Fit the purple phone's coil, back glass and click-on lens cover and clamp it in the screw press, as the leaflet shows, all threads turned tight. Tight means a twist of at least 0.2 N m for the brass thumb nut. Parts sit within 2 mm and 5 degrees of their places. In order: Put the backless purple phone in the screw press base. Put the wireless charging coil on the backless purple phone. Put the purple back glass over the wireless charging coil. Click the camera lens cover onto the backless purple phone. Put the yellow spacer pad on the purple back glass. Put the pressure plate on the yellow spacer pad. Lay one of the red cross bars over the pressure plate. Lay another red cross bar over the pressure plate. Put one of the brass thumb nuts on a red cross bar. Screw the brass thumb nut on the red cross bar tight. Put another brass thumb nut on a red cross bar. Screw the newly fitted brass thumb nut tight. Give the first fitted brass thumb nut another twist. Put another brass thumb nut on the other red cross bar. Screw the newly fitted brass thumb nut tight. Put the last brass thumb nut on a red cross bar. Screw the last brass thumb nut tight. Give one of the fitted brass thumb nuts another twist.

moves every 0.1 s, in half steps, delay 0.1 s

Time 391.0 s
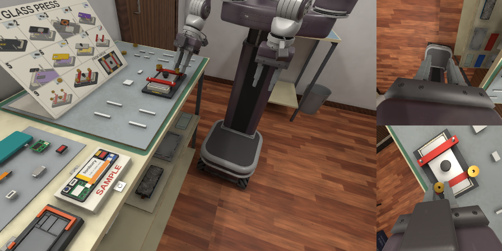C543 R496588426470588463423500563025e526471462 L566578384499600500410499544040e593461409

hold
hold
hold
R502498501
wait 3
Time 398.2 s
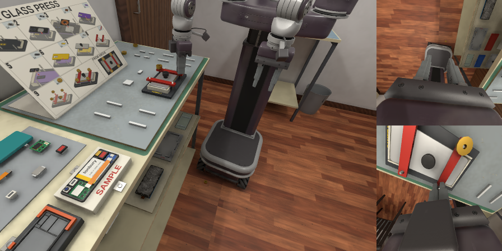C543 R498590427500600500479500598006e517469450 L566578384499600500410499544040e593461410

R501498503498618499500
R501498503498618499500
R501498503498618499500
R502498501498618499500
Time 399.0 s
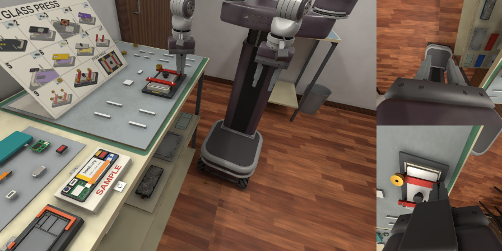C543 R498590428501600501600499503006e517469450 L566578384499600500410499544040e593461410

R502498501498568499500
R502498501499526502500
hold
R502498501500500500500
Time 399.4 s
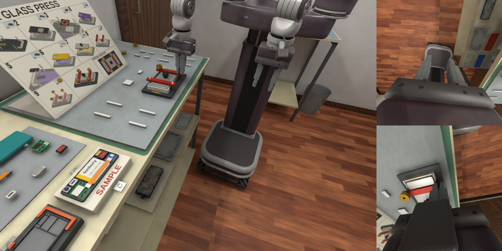C543 R498590427500600500592500462005e517469450 L566578384499600500410499544040e593461410

hold
hold
R502498501500450500531
R502498501500400500500
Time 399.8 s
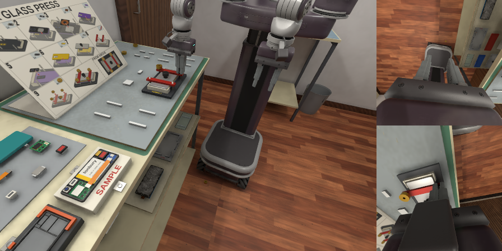C543 R498590427500600500597500474010e517469450 L566578384499600500410499544040e593461410

R502498501500380500500e503504503 Le498500499
R501498503499380502500
R501498503499376502500
R502498501501378503500
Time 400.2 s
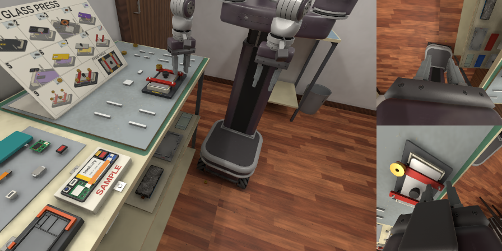C543 R498590428500600500580500560036e518470451 L566578384499600500410499544040e593461409

R502498501502380501500
R502498501502380501500
R502498501500380500500
R502498501500378500500
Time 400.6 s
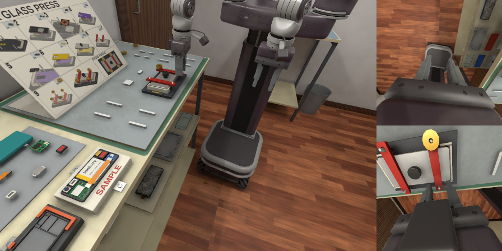C543 R498590427500600500504500600036e517469450 L566578384499600500410499544040e593461409

R502498501502378501500
R501500503501378503500
R502500501499380502500
R502498501500378500500
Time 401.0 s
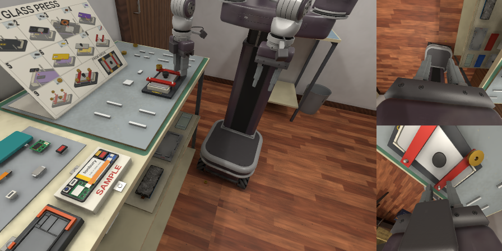C543 R498591427500600500425500566036e517469450 L566578384499600500410499544040e593461409

R502498501502378501500
R501498503501380503500e505504504 Le498500499
R504498501501378503500
R502498501500380500500
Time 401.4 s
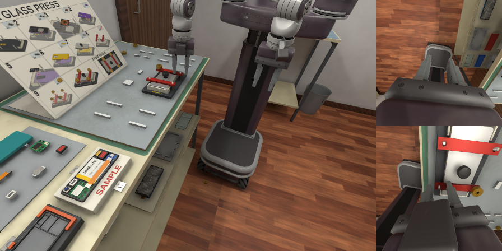C543 R498591427500600500400500493036e517470451 L566578384500600500410499544040e593461409

R502498501500380500500
R502498501501378503500
R502498501501378503500
R502498501500378500500
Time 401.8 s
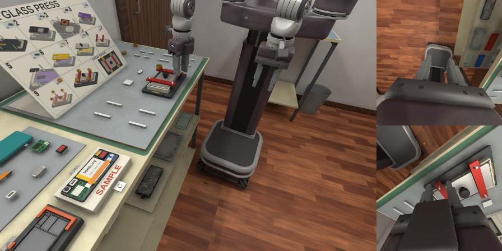C543 R498591427500600500453500412036e517470450 L566578384499600500410499544040e593461409

R501498503500378500500
R501498503499396502485
R502498501499478502500
R502498501500568500500
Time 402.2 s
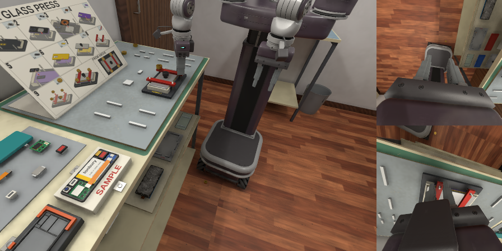C543 R498591427500600500516500401021e517469451 L566578384499600500410499544040e593461409

R502498501500612500500
R502498501500622500500
R502498501498622499500
R502498501498622499500
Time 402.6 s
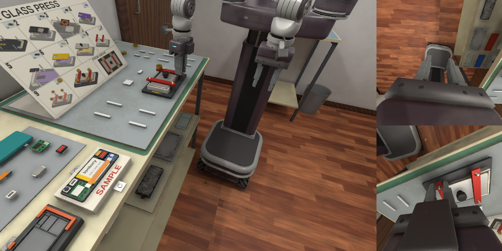C543 R498591427500600500432500427021e517469450 L566578384499600500410499544040e593461409

R501498503499622497500
R503498503499622497500
R504498501500622500500
R502498501500620500500
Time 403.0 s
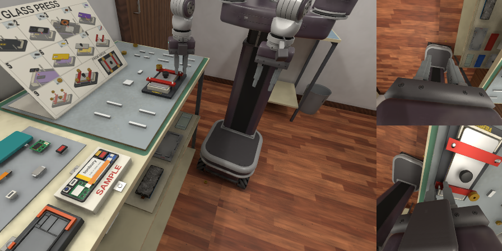C543 R498591427500600500400500507021e517469450 L566578384499600500410499544040e593461409

R502498501498622499500
R502498501498622499500
R502498501499620497500
R502498501499620497500
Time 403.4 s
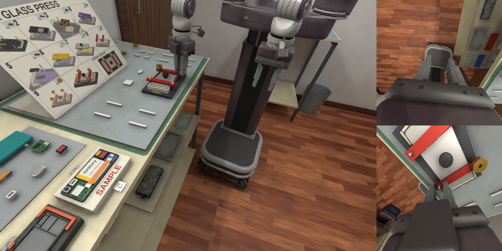C543 R498591427500600500443500582021e517469450 L566578384499600500410499544040e593461409

R502498501500622500500
R502498501500622500500
R502498501498620499500
R501498503498620499500
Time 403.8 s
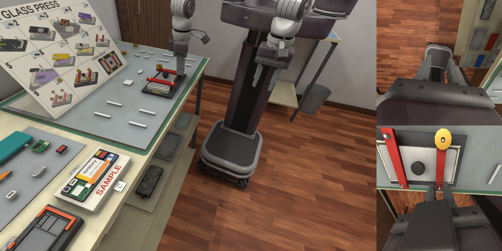C543 R498591427500600500529500596021e517469450 L566578384499600500410499544040e593461409

R501498503498622499500
R502498501500622500500
R502498501500622500500
R502498501498620499500
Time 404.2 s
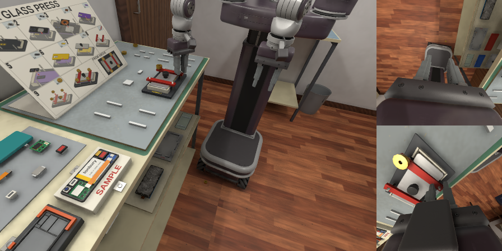C543 R498591427500600501593500537021e516469449 L566578384499600500410499544040e593461409

R502498501498620499500
R502498501498614499500
R504498501500572500500
hold
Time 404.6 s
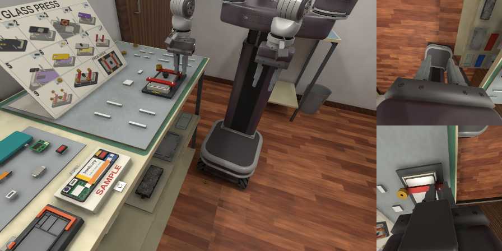C543 R498591427500600500594500466021e516469449 L566578384499600500410499544040e593461409

R502498501
hold
R502498501500492500515
R502498501500450500500
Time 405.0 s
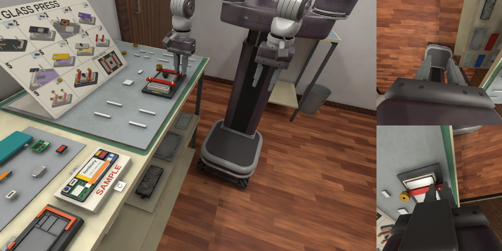C543 R498590427500600500593500463021e516469449 L566578384499600500410499544040e593461409

R502498501500406500500
R501498503499384502500
R501498503499380502500
R502498501502378501500
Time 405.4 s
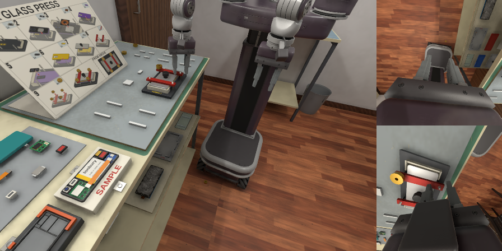C543 R498590427500600500596500529036e516469449 L566578384499600500410499544040e593461409

R502498501502378501500
R502498501500378500500
R502498501500380500500
R502498501499380502500
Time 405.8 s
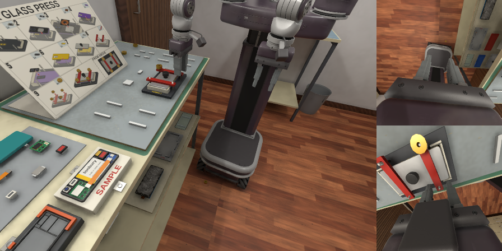C543 R498590427500600500526500597036e516469449 L566578384499600500410499544040e593461409

R502498501501378503500
R501498503502378501500
R504498501502378501500
R502498501500378500500
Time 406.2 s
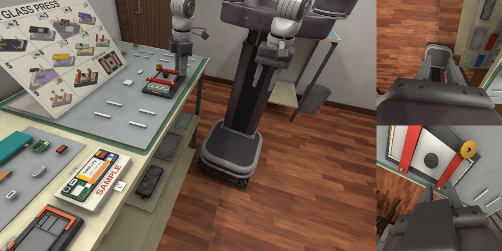C543 R498590427500600500450500586036e516469449 L566578384499600500410499544040e593461409

R502498501499380502500
R501498503499380502500
R502498501502378501500
R502498501502380501500
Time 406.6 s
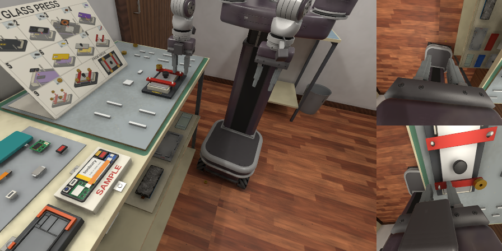C543 R498590427500600499401500515036e516468449 L566578384499600500410499544040e593461409

R502498501501378503500
R501498503499378502500
R503498503500378500500
R504500501502380501500
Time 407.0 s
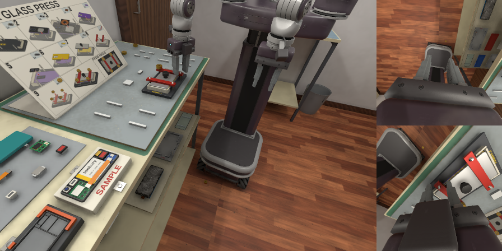C543 R498590427500600500435500424036e516468449 L566578384499600500410499544040e593461409

R502500501501380503500
R502498501499380502500
R502498501500396500485
R502498501500478500500
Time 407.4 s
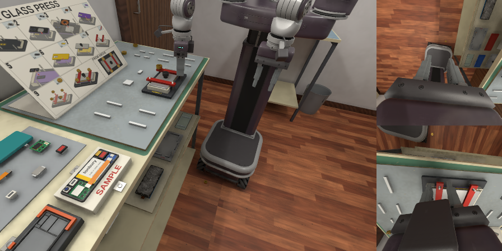C543 R498591427501600500514500401021e515468448 L566578384499600500410499544040e593461409

R501498503500568500500
R501498503500612500500
R502498501500620500500
R502498501498622499500
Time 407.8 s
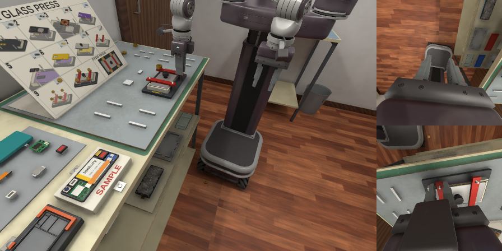C543 R498591427500600500451500413021e515468448 L566578384499600500410499544040e593461409

R502498501498622499500
R502498501500624500500
R502498501500622500500
R502498501498622499500
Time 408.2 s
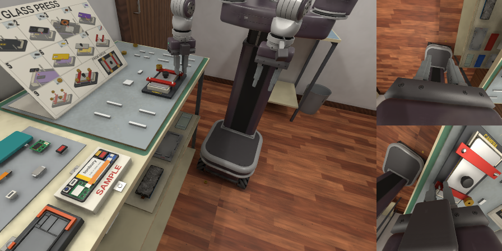C543 R498591427500600500403500474021e515468448 L566578384499600500410499544040e593461409

R502498501498620499500
R502498501498622499500
R502498501501622498500
R502498501499622497500
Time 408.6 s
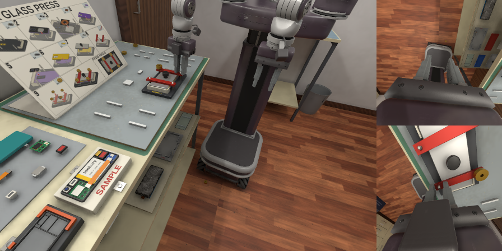C543 R498591427500600500426500568021e515468448 L566578384499600500410499544040e593461409

R502498501498622499500
R502498501500620500500
R502498501500620500500
R502498501498620499500
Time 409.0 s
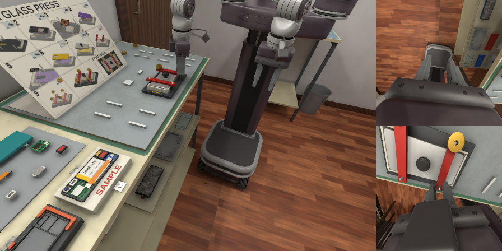C543 R498591427500600501506499600021e515468448 L566578384499600500410499544040e593461409

R504498501498622499500
R503498503498622499500
R501498503498622499500
R502498501500620500500
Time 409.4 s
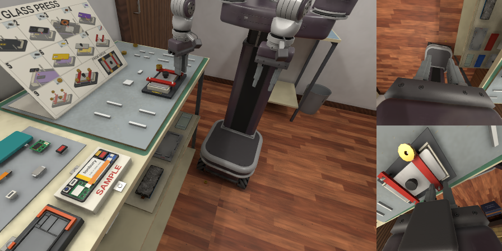C543 R498591428500600500582500557021e515468448 L566578384499600500410499544040e593461409

R502498501500622500500
R502498501498622499500
R502498501498612499500
R502498501500570500500
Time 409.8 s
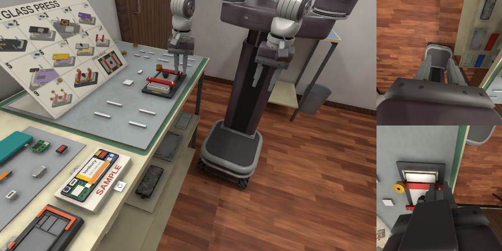C543 R498591427500600500596500473021e515468448 L566578384499600500410499544040e593461409

R502498501500528500500
hold
hold
R502498501500448500515
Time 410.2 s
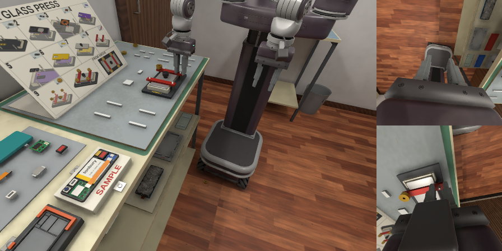C543 R498591427500600500592500461021e515468448 L566578384499600500410499544040e593461409

R502498501500400500500
R501498503501380503500
R501498503501378503500
R504498501500380500500
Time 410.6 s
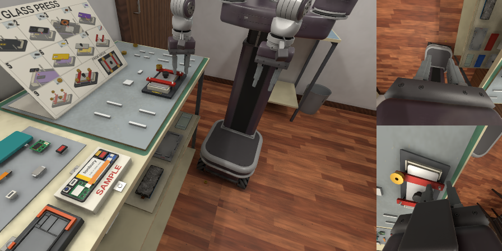C543 R498591427500600500595500530036e515468448 L566578384499600500410499544040e593461409

R502498501500380500500
R502498501502380501500
R502498501502380501500
R502498501500378500500
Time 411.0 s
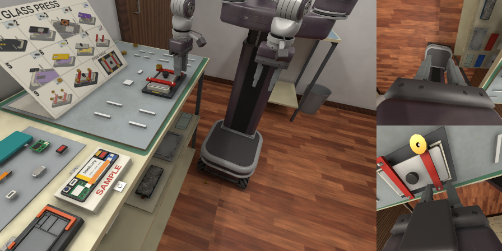C543 R498590427500600501537499593036e515468448 L566578384499600500410499544040e593461409

R502498501500378500500
R502498501499380502500
R502498501499380502500
R501498503502380501500
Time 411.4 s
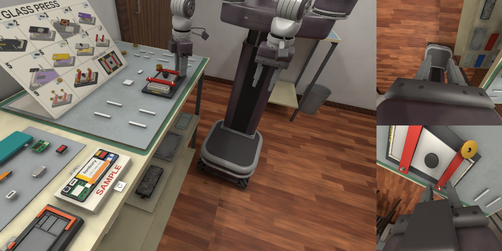C543 R498590427500600500441500580036e515468448 L566578384499600500410499544040e593461409

R501498503502378501500
R502498501501378503500
R502498501499380502500
R502498501500380500500
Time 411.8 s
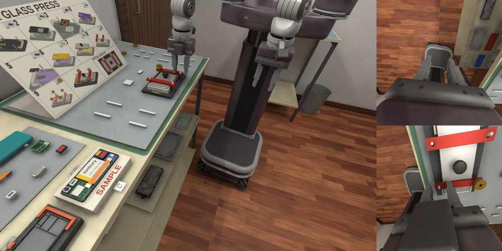C543 R498591427500600500401500515036e515468447 L566578384499600500410499544040e593461409

R502498501502380501500
R502498501501378503500
R502498501499378502500
R502498501500378500500
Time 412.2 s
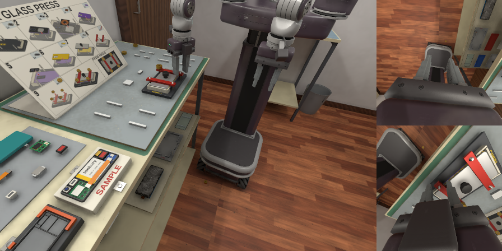C543 R498591427500600500435500424036e515468447 L566578384499600500410499544040e593461409

R501498503502378501500
R501498503501378503500
R504498501499396502485
R504498501500478500500
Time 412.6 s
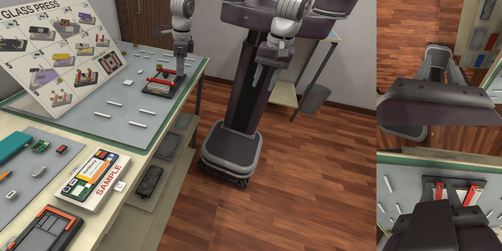C543 R498591427500600500507500400036e514468447 L566578384499600500410499544040e593461409

R502498501500568500500
R502498501498612499500
R502498501498622499500
R501498503500622500500
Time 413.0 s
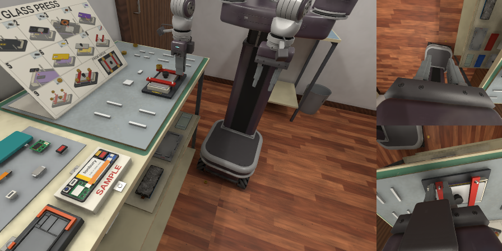C543 R498590427500600500451500413021e514467447 L566578384499600500410499544040e593461409

R501498503500622500500
R502498501498620499500
R502498501498620499500
R502498501499622497500
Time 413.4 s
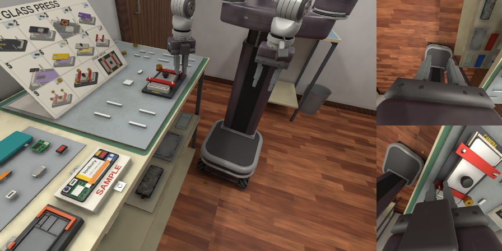C543 R498590427500600500401500484021e515467447 L566578384499600500410499544040e593461409

R502498501499622497500e503504503 Le498500499
R502498501500622500500
R502498501500622500500
R502498501498622499500
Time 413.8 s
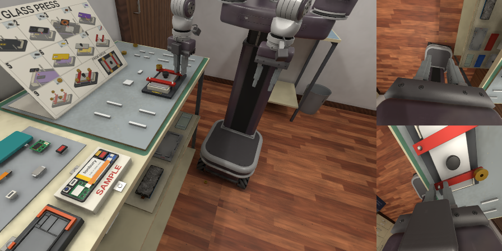C543 R498590427500600500427500568021e515468448 L566578384499600500410499544040e593461409

R502498501498620499500
R502498501498620499500
R504498501499622497500
R503498503499620497500
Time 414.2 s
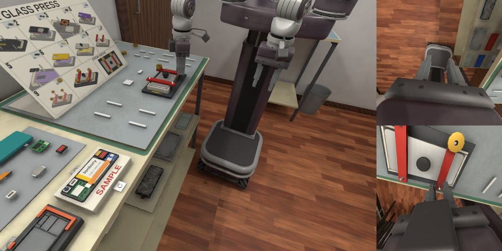C543 R498590427500600500507500600021e515468448 L566578384499600500410499544040e593461409

R501498503500622500500
R502498501500620500500
R503498499498620499500
R502498501498622499500
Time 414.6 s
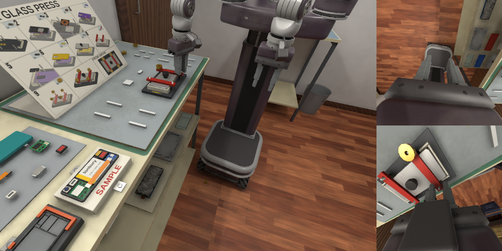C543 R498590427500600500582500557021e515468447 L566578384499600500410499544040e593461409

R502498501500622500500
R502498501500622500500
R502498501498614499500
R501498503498572499500
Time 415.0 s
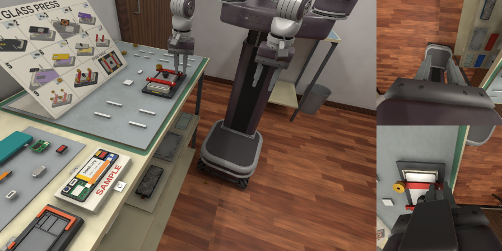C543 R498590427500600500596500473021e515468447 L566578384499600500410499544040e593461409

R501498503500526500500
hold
hold
R502498501500450500515
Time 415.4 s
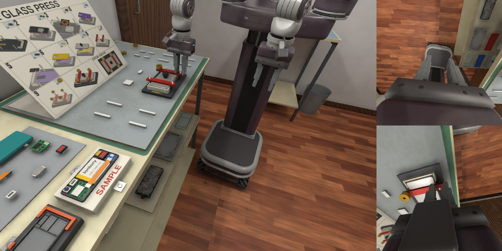C543 R498590427500600500593500462021e515468447 L566578384499600500410499544040e593461409

R502498501501400503500
R502498501501380503500
R504498501500380500500
R504498501500380500500
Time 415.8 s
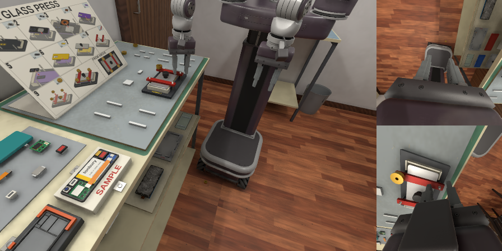C543 R498590427500600500596500529036e515468447 L566578384499600500410499544040e593461409

R502498501500378500500
R502498501502378501500
R501498503501378503500
R502498501499378502500
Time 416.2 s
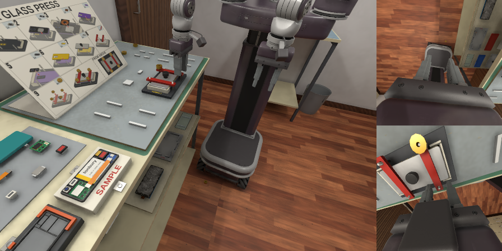C543 R498590427500600500526500597036e515467447 L566578384499600500410499544040e593461409

R502498501500378500500
R502498501502380501500
R502498501502380501500
R502498501502380501500
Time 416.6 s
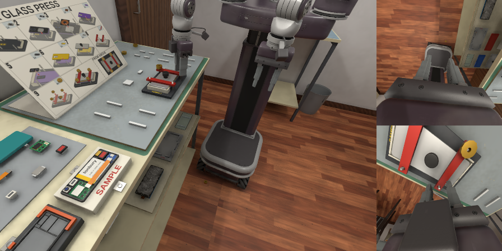C543 R499590427500600500441500581036e515467447 L566578384499600500410499544040e593461409

R501498503499378502500e502504505 Le498500499
R501498503499378502500
R502498501502380501500
R502498501502380501500
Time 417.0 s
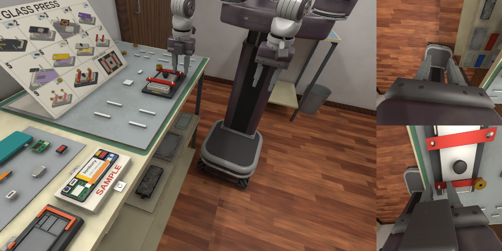C543 R498590427500600500400500504036e515468448 L566578384500600501410499544040e593461409

R502500501500378500500
R502498501499378502500
R502498501501378503500
R502498501501380503500
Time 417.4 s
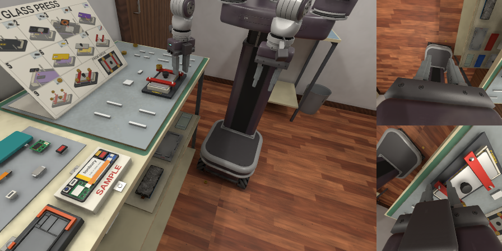C543 R498590427500600500427500432036e515468448 L566578384500600501410499544040e593461409

R502498501500380500500
R501498503500378500500
R501498503499394502464
R502498501499478502500
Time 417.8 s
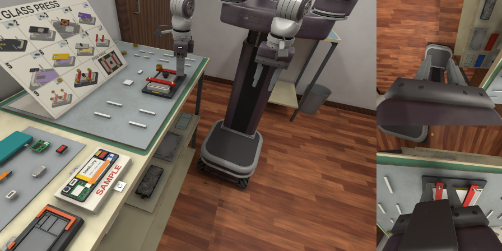C543 R498590427500600500514500401022e515468448 L566578384499600500410499544040e593461409

R504498501500568500500
R504498501500612500500
R502498501498622499500
R502498501498624499500
